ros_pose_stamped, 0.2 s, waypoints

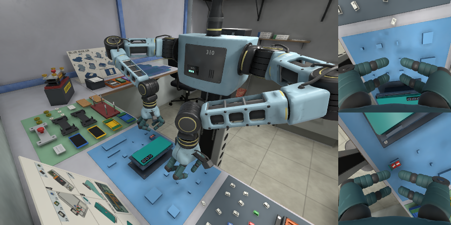R 331 -118 41, 0 0 -100, 88 -47 0, 12, tips 18 -15 109, 19 14 109, -19 14 109, -19 -14 109. L 435 166 67, -1 0 -100, 99 -17 -1, 19, tips 19 18 110, 19 -18 109, -19 -18 109, -19 18 109. Base. Camera 725 354 506, -64 -57 -52, -67 74 0
right_pose: {position: {x: 0.3315, y: -0.1181, z: 0.0411}, orientation: {x: -0.858, y: -0.514, z: -0.002, w: 0.000}}
right_gripper: {position: 0.0125}
right_thumb: {thumb_x: 0.0185, thumb_y: -0.0147, thumb_z: 0.1094}
right_index: {index_x: 0.0186, index_y: 0.0140, index_z: 0.1089}
right_middle: {middle_x: -0.0186, middle_y: 0.0143, middle_z: 0.1093}
right_ring: {ring_x: -0.0186, ring_y: -0.0143, ring_z: 0.1091}
left_pose: {position: {x: 0.4350, y: 0.1664, z: 0.0668}, orientation: {x: -0.765, y: -0.644, z: 0.004, w: 0.003}}
left_gripper: {position: 0.0189}
left_thumb: {thumb_x: 0.0186, thumb_y: 0.0175, thumb_z: 0.1095}
left_index: {index_x: 0.0186, index_y: -0.0176, index_z: 0.1094}
left_middle: {middle_x: -0.0186, middle_y: -0.0176, middle_z: 0.1094}
left_ring: {ring_x: -0.0186, ring_y: 0.0176, ring_z: 0.1094}
base: {forward: 0.0000, left: 0.0000, turn_left: 0.000}

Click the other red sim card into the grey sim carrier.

right_pose: {position: {x: 0.3236, y: -0.1117, z: 0.0410}, orientation: {x: -0.961, y: -0.276, z: -0.002, w: 0.000}}
right_gripper: {position: 0.0126}
right_index: {index_x: 0.0186, index_y: 0.0139, index_z: 0.1088}
right_middle: {middle_x: -0.0186, middle_y: 0.0144, middle_z: 0.1092}
right_ring: {ring_x: -0.0186, ring_y: -0.0145, ring_z: 0.1090}
left_pose: {position: {x: 0.4351, y: 0.1665, z: 0.0667}, orientation: {x: -0.765, y: -0.644, z: 0.004, w: 0.003}}
left_gripper: {position: 0.0190}
left_thumb: {thumb_x: 0.0186, thumb_y: 0.0176, thumb_z: 0.1095}
left_index: {index_x: 0.0186, index_y: -0.0177, index_z: 0.1093}
left_middle: {middle_x: -0.0186, middle_y: -0.0177, middle_z: 0.1093}
left_ring: {ring_x: -0.0186, ring_y: 0.0176, ring_z: 0.1093}
base: {forward: 0.0001, left: -0.0001, turn_left: 0.000}
